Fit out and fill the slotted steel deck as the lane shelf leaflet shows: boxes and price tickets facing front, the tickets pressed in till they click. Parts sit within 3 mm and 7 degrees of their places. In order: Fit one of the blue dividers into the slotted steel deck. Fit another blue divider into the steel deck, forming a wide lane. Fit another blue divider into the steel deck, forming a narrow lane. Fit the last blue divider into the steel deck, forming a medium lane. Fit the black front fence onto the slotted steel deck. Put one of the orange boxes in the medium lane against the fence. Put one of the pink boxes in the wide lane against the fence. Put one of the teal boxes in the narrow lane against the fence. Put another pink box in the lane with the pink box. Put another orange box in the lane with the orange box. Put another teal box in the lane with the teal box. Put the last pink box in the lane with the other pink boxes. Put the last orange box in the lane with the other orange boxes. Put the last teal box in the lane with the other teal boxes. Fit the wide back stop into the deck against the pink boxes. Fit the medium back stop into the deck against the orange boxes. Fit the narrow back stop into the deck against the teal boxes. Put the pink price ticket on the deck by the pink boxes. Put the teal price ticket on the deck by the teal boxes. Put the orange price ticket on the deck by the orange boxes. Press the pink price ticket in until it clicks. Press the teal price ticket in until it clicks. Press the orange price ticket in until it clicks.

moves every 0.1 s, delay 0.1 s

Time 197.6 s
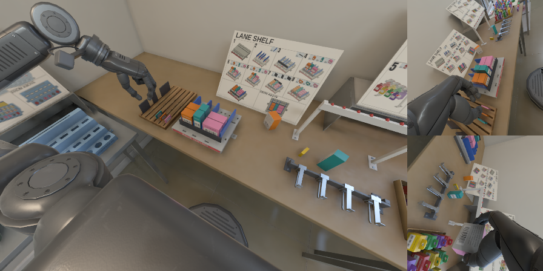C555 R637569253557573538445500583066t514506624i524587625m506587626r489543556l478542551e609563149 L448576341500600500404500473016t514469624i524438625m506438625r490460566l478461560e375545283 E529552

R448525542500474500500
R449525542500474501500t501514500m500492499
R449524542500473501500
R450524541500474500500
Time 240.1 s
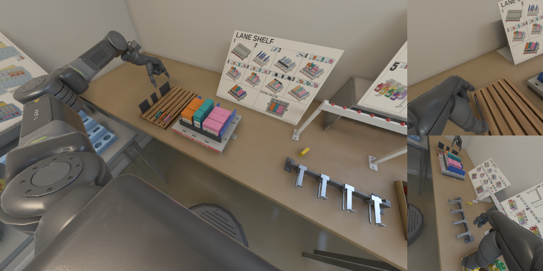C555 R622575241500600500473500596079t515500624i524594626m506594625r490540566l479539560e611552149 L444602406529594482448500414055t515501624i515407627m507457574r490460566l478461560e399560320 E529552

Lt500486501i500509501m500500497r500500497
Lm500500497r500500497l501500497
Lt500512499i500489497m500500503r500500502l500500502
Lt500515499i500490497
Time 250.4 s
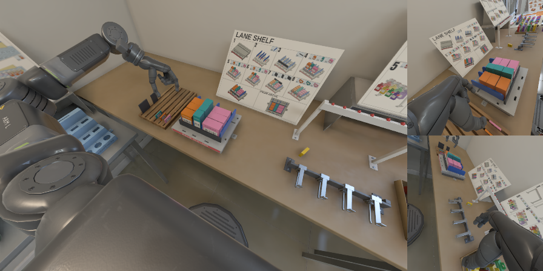C555 R622575241500600500473500596079t515500624i524594626m506594625r490540566l479539560e611552149 L458590366517593468412501453041t515492624i515415625m506457574r490459566l478461560e389556310 E529552

L435504513501469501500
L437506513500470501500
L446515511500475501500
L459525509500481501500
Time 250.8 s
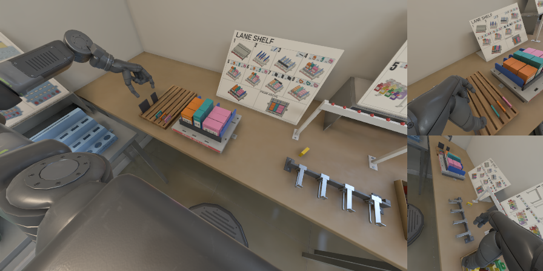C555 R622575241500600501473499596079t515500624i524594626m506594625r490540566l479539560e611552149 L433592372528594479438500421041t515492624i515415625m506457574r490459566l478461560e379547293 E529552

L478527506500489501500
L491522503
L500512501
hold
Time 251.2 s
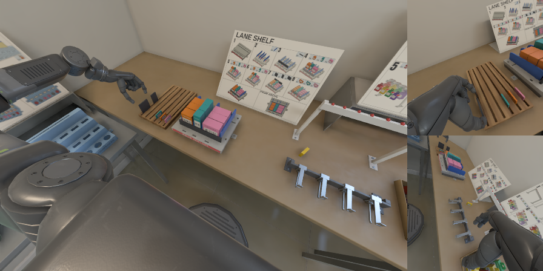C555 R622575242500600500473500596079t515500624i524594626m506594625r490540566l479539560e611552149 L424601373530594482450500414041t515492624i515415625m506457574r490459566l478461560e377545288 E529552

L501500500501500500500
hold
hold
hold
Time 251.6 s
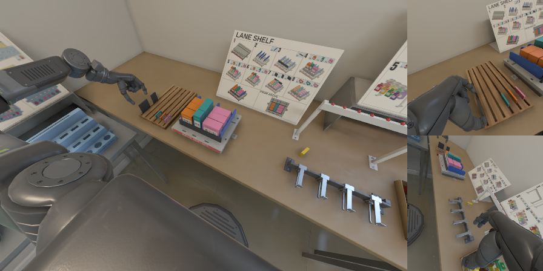C555 R622575241500600500473500596079t515500624i524594626m506594625r490540566l479539560e611552149 L424602373530594483450501414041t515492624i515415625m506457574r490459566l478461560e377545288 E529552

hold
hold
L503499502
hold
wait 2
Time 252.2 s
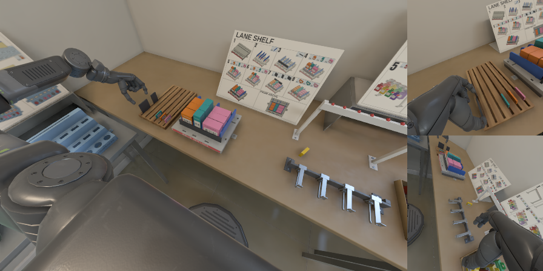C555 R622575241500600500473500596079t515500624i524594626m506594625r490540566l479539560e611552149 L425602374530594483450501414041t515492624i515415625m506457574r490459566l478461560e377545289 E529552

L501509501
L501517501499500501500
L501520501
L501516501t500497500i500504500
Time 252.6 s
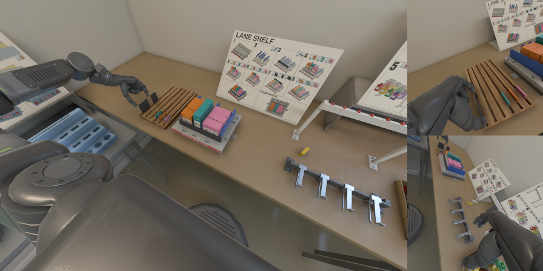C555 R622575242500600500473500596079t515500624i524594626m506594625r490540566l479539560e611552150 L425606374529594483450500414041t515492624i515415625m506457574r490459566l478461560e377545289 E529552

L501509500t500495500i500506500
L500504500
Lt500496500i500505500
Lt500497500i500504500
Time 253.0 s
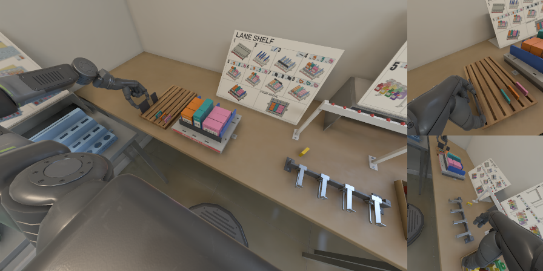C555 R622575241500600500473500596079t515500624i524594626m506594625r490540566l479539560e611552149 L425609373529594482449499414034t515487624i515420625m506457574r490459566l478461560e378546290 E529552

Lt500502500i500500501
Lt500497500i500503500
Lt501492499i501508499m500500497r500500498l501499498
Lt501487499i501513498r500500497
Li501511499m500500497l501499497
L501498501t500488499i501512499m500500497r500500497
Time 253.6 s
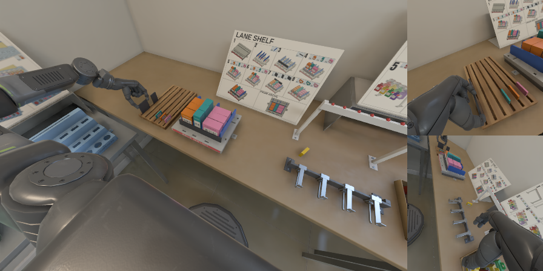C555 R622575241500600500473500596079t515500624i524594626m506594625r490540566l479539560e611552149 L425609374529594482450499414032t515486624i515423625m506457572r490459564l479461558e378546290 E529552

L501495501m500500497r500500497l501500498
L501490501m500500497l500500498
L501481500m500500497r500500497l500500498
L501471500
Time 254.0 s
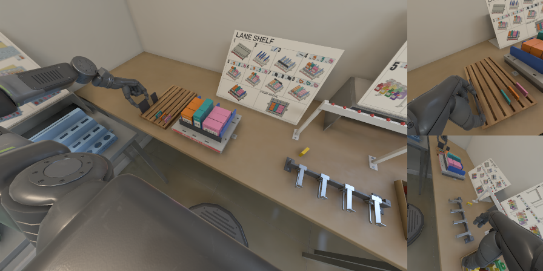C555 R622575241500600500473500596079t515500624i524594626m506594625r490540566l479539560e611552149 L425607374529594482450499414031t515486625i515423626m506456568r490459561l479460555e377545289 E529552

L501455501t501488498m500500497r500499497l500499498
L502443501
L503435501500501500500m500500497r500499498l500499498
L507436500500504500500
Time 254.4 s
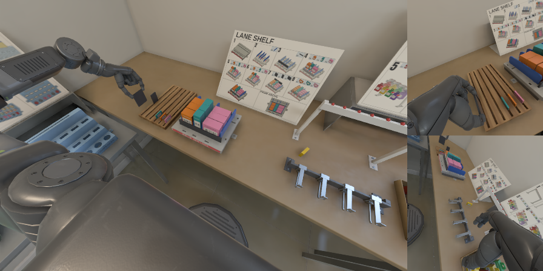C555 R622575241500600500473500596079t515500624i524594626m506594625r490540566l479539560e611552149 L425592374529594483450500414031t515486624i515423626m506456565r490459558l479459553e377544288 E529552

L521450500500513500500t501488499m500499498r499499498l500499498
L537467499499523500500
L553485499499532500500
L560494498500537500500
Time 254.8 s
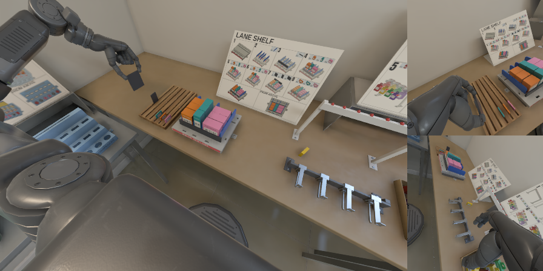C555 R622575242500600500473500596079t515500624i524594626m506594625r490540566l479539560e611552150 L434571373525594477433500426032t515486624i515423626m506456563r490458556l478458551e383550301 E529552

L564500497500539500500e542523556
L564500496500539500500e549517554
L563499496499538500500
L563500495499538500500
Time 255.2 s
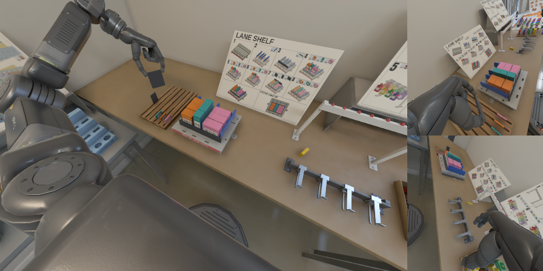C555 R622575242500600500473500596079t515500624i524594626m506594625r490540566l479539560e611552149 L455571371512594468407500464032t515486624i515423626m506455563r490458556l478458551e396557317 E529552

L564499495500538500500
L564500495500539500500e570493536
L560504495500537500500e566486527
L555510495500533500500e559481519
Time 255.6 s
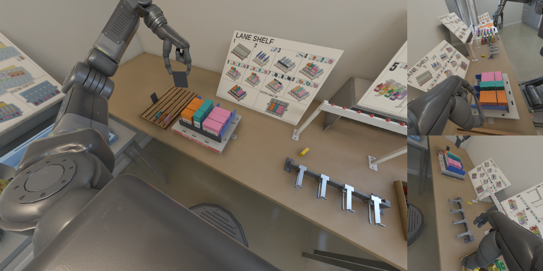C555 R622576241500600500473500596079t515500624i524594626m506594625r490540566l479539560e611552149 L482571369492594466403500522032t515486624i515423626m506455563r490458556l478458551e428557337 E529552

L538525496500523500500e539492510
L522538498500514500500e521506504
L507538499e504514500
L501528500
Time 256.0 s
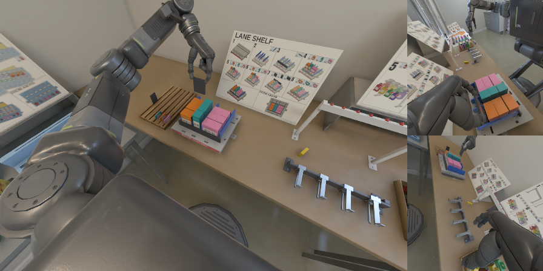C555 R622576242500600500473500596079t515500624i524594626m506594625r490540566l479539560e610552149 L495579368482594470413499549032t515486624i515423626m506455563r490458556l478458551e438555340 E529552

L498512500501500499500
hold
L499499500
hold
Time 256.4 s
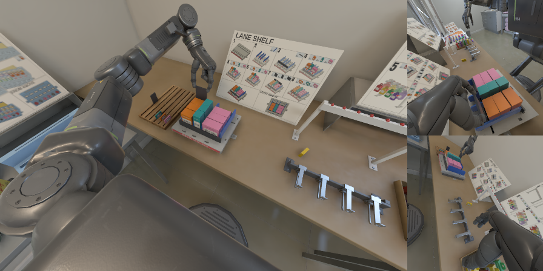C555 R622576241500600500473500596079t515500624i524594626m506594625r490540566l479539560e611552149 L496587368483594471413500550032t515486624i515423626m506455563r490458556l478458551e438559340 E529552

hold
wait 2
L498499499
hold
hold
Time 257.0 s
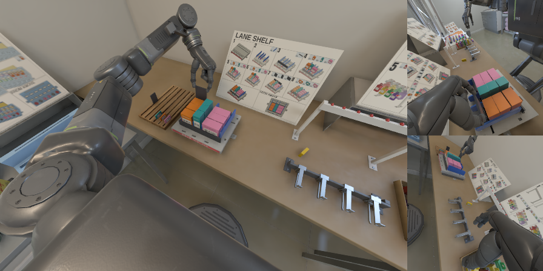C555 R622576241500600500473500596079t515500624i524594626m506594625r490540566l479539560e610552149 L495587368483594471413500550032t515486624i515423626m506455563r490458556l478458551e438559340 E529552

hold
L499503501497500501500
L499507501496500502500
L499511501
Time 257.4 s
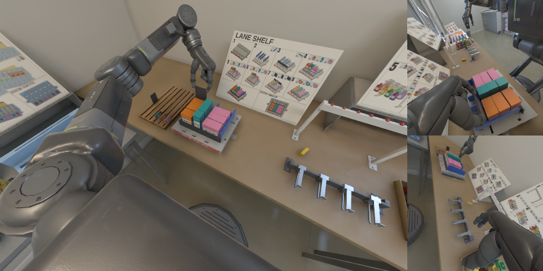C555 R622576241500600500473500596079t515500624i524594626m506594625r490540566l479539560e611552149 L495588368482593469413500550032t515486624i515423626m506455563r490458556l478458551e438559340 E529552

L499513500499500500500
L499518499
L498522498
L498522498
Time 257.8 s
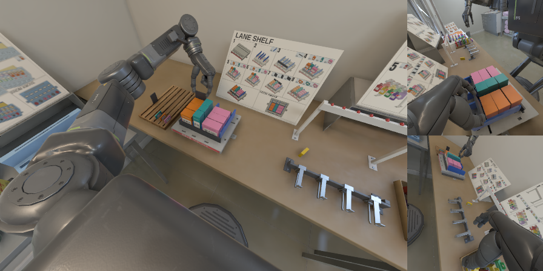C555 R622576241500600500473500596079t515500624i524594626m506594625r490540566l479539560e610552149 L495594368481593467413500550032t515486624i515423626m506455563r490458556l478458551e439561340 E529552

L498519499
L499514500
L499509500
L500504500
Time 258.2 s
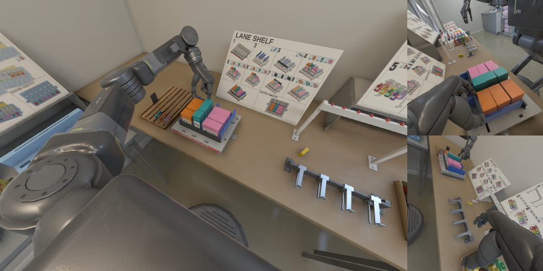C555 R622576241500600500473500596079t515500624i524594626m506594625r490540566l479539560e610552149 L495601367481593467413501550032t515486624i515423626m506455563r490458556l478458551e438566339 E529552

hold
hold
hold
L499501499501499500500
L499503499t501491499i501509498r500499500
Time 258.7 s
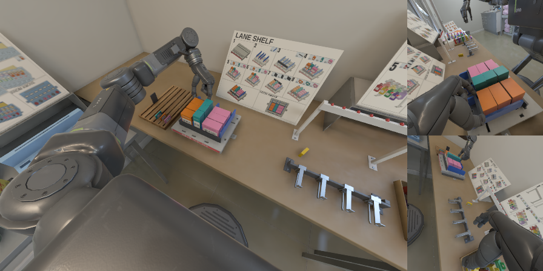C555 R622576241500600500473500596079t515500624i524594626m506594625r490540566l479539560e610552149 L495602367481593467413500550032t515486624i515423626m506455563r490458556l478458551e438566339 E529552

L498503499501500499500t500497500i500503500
Lt500501500i500499500r500501500
Lt500501500i500499500r500501500
L500499500t500502500i500498500
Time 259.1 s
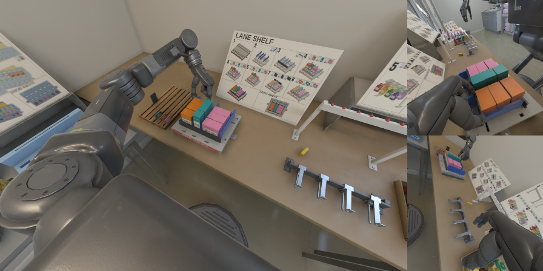C555 R622576241500600500473500596079t515500624i524594626m506594625r490540566l479539560e611552149 L495603367482593468413501550034t515487624i515421626m506455563r490458556l478458551e436567338 E529552

Lt500502500i500498500
Lt500504500i500494500m500500502r500500501l500501501
Lt500503500i500496500m500501506r500501504
Lt500501500l501502505
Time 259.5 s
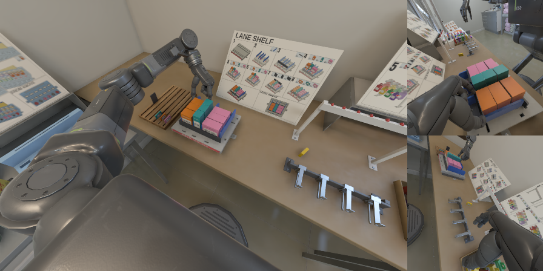C555 R622576241500600500473500596079t515500624i524594626m506594625r490540566l479539560e610552149 L495603367482593468413501550038t515490624i515417626m506456564r490458556l478459551e437566338 E529552

Lm500500506r500501507l501501504
L500498500m500500506l501502504
L499492500r500500504l501502503
L499484500500499500500t500497500i500502500m500500504r500500503l500500504
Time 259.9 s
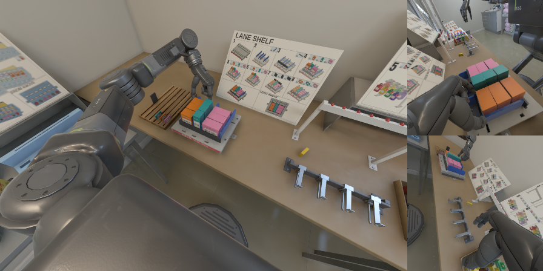C555 R622576241500600500473500596079t515500624i524594626m506594625r490540566l479539560e610552149 L495603367482593468413501550039t515490624i515416626m506456572r490460564l479461556e437566338 E529552

L498473501t500495500i500504500e497485501
L494466502500496500500i500505500m500500501l500499502e494483501
L479473507500486500500t500496500i500505500
L462489513500474500500t500497500i500505500
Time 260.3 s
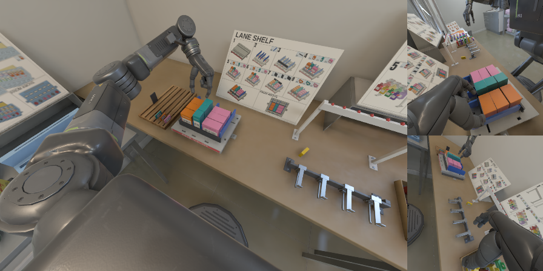C555 R622576241500600500473500596079t515500624i524594626m506594625r490540566l479539560e610552149 L493592367484593468411500546033t515486624i515420626m506456575r490460566l478461560e435562339 E529552

L450502517500466500500t500497500
L446506518500464500500t500499500
L446507518501463500500t501494499i501507499m500500498r500500499l500500499
L446509517501462500500t501500500i500502500m499500500r500500501l501500500
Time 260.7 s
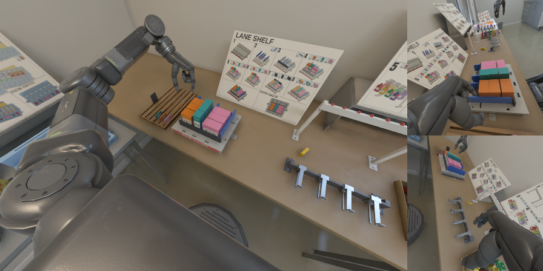C555 R622575241500600500473500596079t515500624i524594626m506594625r490540566l479539560e611552149 L476592374499593464400500503028t515483624i515424626m506456574r490460566l479461560e417562332 E529552

L447510517501462500500t500499500i500499500m499500500r500500501
L448510517501463500500m500500501
L448511517501464500500
L448512517500463500500r500500499
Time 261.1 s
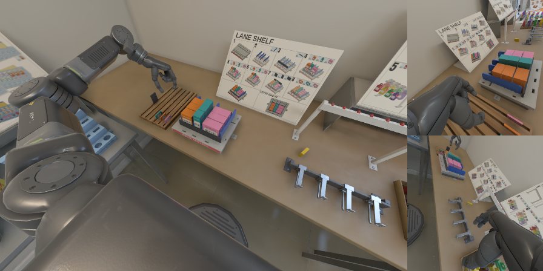C555 R622575241500600500473499596079t515500624i524594626m506594625r490540566l479539560e611552149 L453597382519594470415500447026t515482624i515425625m506457574r490460567l479461560e393559315 E529552

L452511516500465500500
L457510514500469501500
L468507510500477501500
L479505507501485501500
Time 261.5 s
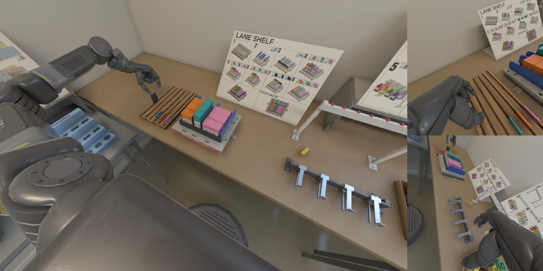C555 R622575242500600500473500596079t515500624i524594626m506594625r490540566l479539560e611552149 L437601387528594479442500419026t515482624i515424625m506457574r490460566l479461560e386555306 E529552

L491502504501492500500
hold
hold
hold
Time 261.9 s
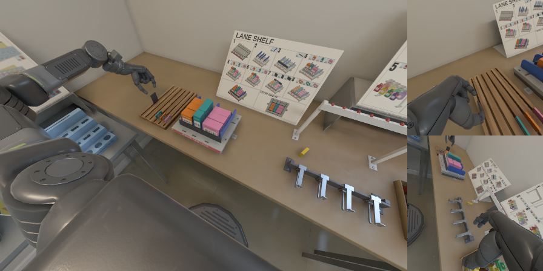C555 R622575241500600500473500596079t515500624i524594626m506594625r490540566l479539560e611552149 L433602388530594483450501413026t515482624i515424625m506457574r490460566l479461560e384553303 E529552

hold
L502500501
hold
L502500501
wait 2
L501508501499501500500
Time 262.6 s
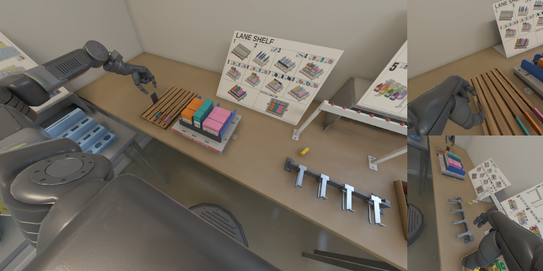C555 R622575242500600500473500596079t515500624i524594626m506594625r490540566l479539560e611552149 L434602389530594483450501413026t515482624i515424625m506457574r490460566l479461560e384553303 E529552

L501516502498501499500
L501520502498501499500
L501516501t500497500i500503500
L501509500t500495500i500505500
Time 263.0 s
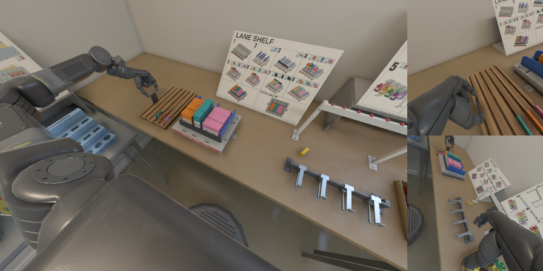C555 R622575241500600500473500596079t515500624i524594626m506594625r490540566l479539560e611552149 L434608389531593481449499414025t515481624i515425625m506457574r490460566l479461560e385555304 E529552

Li500505500
Lt500496500i500505500
Lt500496500i500505500
L500500501i500505500
